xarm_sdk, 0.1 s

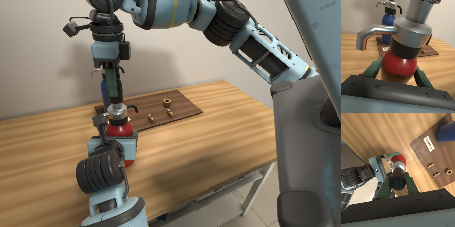R 581 -62 269, -2 1 -100, 44 -90 -2, 35. L 580 -61 111, 41 -84 -36, -90 -44 0, 78. Base. Camera 297 292 504, 28 -77 -58, -92 -38 6
right.set_servo_cartesian([580.7, -62.3, 268.8, -179.1, 0.7, 26.2])
right.set_gripper_position(268)
left.set_servo_cartesian([580.2, -61.3, 111.2, 179.8, -69.0, -64.0])
left.set_gripper_position(605)
base.move(0.0, 0.0, 0.0)

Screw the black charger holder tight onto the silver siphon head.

right.set_servo_cartesian([580.0, -62.9, 267.7, -180.0, 1.4, -3.8])
right.set_gripper_position(204)
left.set_servo_cartesian([580.5, -60.8, 112.0, 179.0, -69.0, -63.1])
left.set_gripper_position(530)
base.move(-0.2, -0.1, 0.0)
